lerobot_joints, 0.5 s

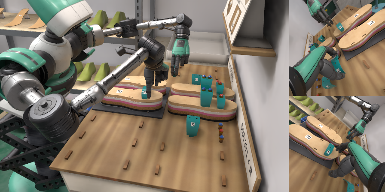R joints 110 42 -69 98 113 -79 -31, 524 -56 139, -1 0 -100, 2 100 0, 78, tips 15 0 124, 23 93 125, 6 94 126, -10 41 66, -22 40 59. L joints 110 53 -75 81 119 -87 -58, 584 212 102, -1 1 -100, -1 100 1, 65, tips 16 -6 125, 24 -86 126, 6 -86 125, -10 -43 56, -22 -42 51. Torso joints 93. Base. Camera 666 -846 581, -18 84 -51, 98 21 0
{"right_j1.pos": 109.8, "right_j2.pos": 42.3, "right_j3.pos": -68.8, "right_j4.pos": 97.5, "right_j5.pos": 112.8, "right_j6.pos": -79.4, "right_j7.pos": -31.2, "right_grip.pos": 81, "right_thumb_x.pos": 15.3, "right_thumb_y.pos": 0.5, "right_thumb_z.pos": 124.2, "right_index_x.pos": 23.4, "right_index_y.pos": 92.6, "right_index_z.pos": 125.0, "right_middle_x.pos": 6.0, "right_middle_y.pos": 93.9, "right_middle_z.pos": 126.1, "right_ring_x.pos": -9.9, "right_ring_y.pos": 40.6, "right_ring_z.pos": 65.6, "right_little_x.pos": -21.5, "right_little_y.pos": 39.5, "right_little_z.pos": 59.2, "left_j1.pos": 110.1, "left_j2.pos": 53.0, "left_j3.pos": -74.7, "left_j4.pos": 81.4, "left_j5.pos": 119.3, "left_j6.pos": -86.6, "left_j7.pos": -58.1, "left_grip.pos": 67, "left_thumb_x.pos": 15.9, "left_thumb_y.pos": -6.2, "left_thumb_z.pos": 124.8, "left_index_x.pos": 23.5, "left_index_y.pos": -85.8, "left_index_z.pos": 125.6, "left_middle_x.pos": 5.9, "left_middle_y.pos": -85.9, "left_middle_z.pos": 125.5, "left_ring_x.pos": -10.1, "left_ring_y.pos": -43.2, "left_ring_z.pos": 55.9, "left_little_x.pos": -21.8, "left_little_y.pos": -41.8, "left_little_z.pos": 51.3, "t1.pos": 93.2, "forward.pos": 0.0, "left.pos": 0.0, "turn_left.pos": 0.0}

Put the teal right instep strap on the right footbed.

{"right_j1.pos": 110.2, "right_j2.pos": 30.5, "right_j3.pos": -69.2, "right_j4.pos": 64.7, "right_j5.pos": 111.2, "right_j6.pos": -87.1, "right_j7.pos": -53.0, "right_grip.pos": 80, "right_thumb_x.pos": 15.2, "right_thumb_y.pos": 0.7, "right_thumb_z.pos": 124.2, "right_index_x.pos": 23.3, "right_index_y.pos": 92.3, "right_index_z.pos": 125.0, "right_middle_x.pos": 6.0, "right_middle_y.pos": 92.9, "right_middle_z.pos": 125.2, "right_ring_x.pos": -9.9, "right_ring_y.pos": 40.6, "right_ring_z.pos": 65.5, "right_little_x.pos": -21.3, "right_little_y.pos": 39.5, "right_little_z.pos": 58.9, "left_j1.pos": 110.7, "left_j2.pos": 57.4, "left_j3.pos": -72.9, "left_j4.pos": 103.9, "left_j5.pos": 118.9, "left_j6.pos": -78.9, "left_j7.pos": -40.5, "left_grip.pos": 52, "left_thumb_x.pos": 16.8, "left_thumb_y.pos": -35.1, "left_thumb_z.pos": 121.8, "left_index_x.pos": 22.4, "left_index_y.pos": -70.2, "left_index_z.pos": 124.6, "left_middle_x.pos": 6.2, "left_middle_y.pos": -71.5, "left_middle_z.pos": 122.5, "left_ring_x.pos": -10.2, "left_ring_y.pos": -43.5, "left_ring_z.pos": 55.6, "left_little_x.pos": -21.2, "left_little_y.pos": -41.0, "left_little_z.pos": 52.0, "t1.pos": 93.4, "forward.pos": 0.0, "left.pos": -0.1, "turn_left.pos": 0.0}
